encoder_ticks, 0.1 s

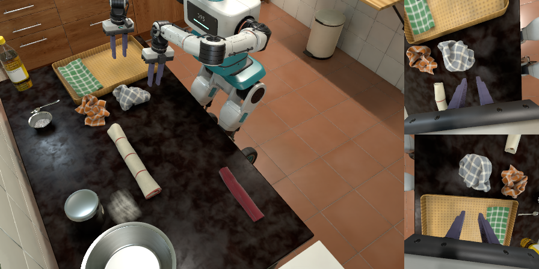R joints 101 57 -89 116 -89 92 -23, 444 -247 920, 17 -2 -98, 98 -13 17, 40. L joints 109 13 -101 109 91 -78 -2, 412 -9 891, 25 -3 -97, -96 13 -25, 28. Torso joints 277. Base. Camera 974 1015 1897, -41 -50 -77, -77 63 0
3201,2694,1031,3368,1035,3097,1784,40,3286,2201,902,3291,3078,1165,2025,28,277,0,0,2048

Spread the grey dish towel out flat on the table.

3204,2754,1039,3389,1040,3106,1746,40,3273,2139,892,3278,3041,1175,2082,28,276,0,0,2048
